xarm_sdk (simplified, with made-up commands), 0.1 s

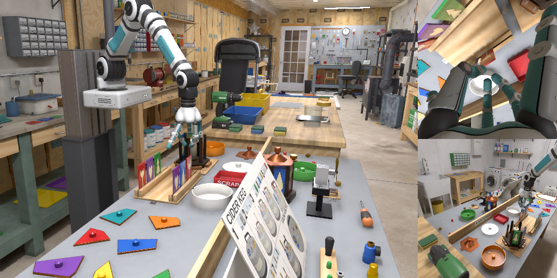R 559 -245 186, 0 1 -100, 100 2 0, 17, tips 0 -17 146, 112 -36 130, 10 13 147, -10 14 147, -112 -37 130. Base. Camera 1043 -1468 554, -30 92 -26, 95 31 1
arm.set_servo_cartesian([558.7, -245.2, 186.3, 179.7, -0.3, 91.0])
arm.set_gripper_position(92)
arm.move_thumb(0.0, -16.5, 146.3)
arm.move_index(111.6, -36.3, 130.4)
arm.move_middle(9.8, 12.9, 146.6)
arm.move_ring(-9.6, 13.8, 146.9)
arm.move_little(-112.2, -36.6, 129.7)
base.move(0.0, 0.0, 0.0)

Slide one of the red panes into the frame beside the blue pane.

arm.set_servo_cartesian([558.3, -244.6, 179.5, 179.8, -0.3, 91.0])
arm.set_gripper_position(94)
arm.move_thumb(0.0, -16.4, 146.3)
arm.move_index(112.7, -36.7, 129.5)
arm.move_middle(10.0, 13.5, 146.4)
arm.move_ring(-10.2, 13.9, 147.2)
arm.move_little(-111.9, -36.4, 130.2)
base.move(0.1, 0.0, 0.0)
